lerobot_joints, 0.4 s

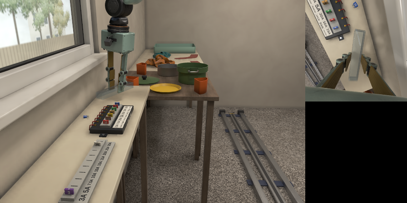R joints 23 59 67 0 48 -84, 977 -396 71, 11 -5 -99, 87 -47 12, 41. Torso joints 154. Camera 734 696 376, 7 -94 -33, -100 -7 -1
{"j1.pos": 22.6, "j2.pos": 58.7, "j3.pos": 66.7, "j4.pos": -0.4, "j5.pos": 48.0, "j6.pos": -83.9, "grip.pos": 24, "t1.pos": 154.1}

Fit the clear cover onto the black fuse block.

{"j1.pos": 17.3, "j2.pos": 54.0, "j3.pos": 75.7, "j4.pos": 0.2, "j5.pos": 44.1, "j6.pos": -91.7, "grip.pos": 20, "t1.pos": 154.0}
